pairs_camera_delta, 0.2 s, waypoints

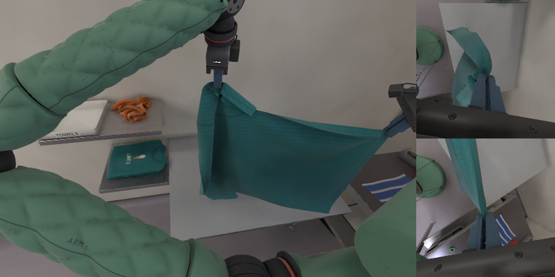R 527 -22 552, 2 52 86, 12 -85 51, 4. L 26 -151 513, 2 51 86, 12 -86 50, 4. Base. Camera 966, 2 -74 -67

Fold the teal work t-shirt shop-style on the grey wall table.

R: position x=+20 y=-8 z=-4 rotation rx=+1.1 ry=-3.3 rz=-3.0 grip=-1 | L: position x=+16 y=+19 z=-34 rotation rx=+0.7 ry=-3.2 rz=-3.2 grip=-4 | base forward=+0 left=+0 turn_left=+0.0
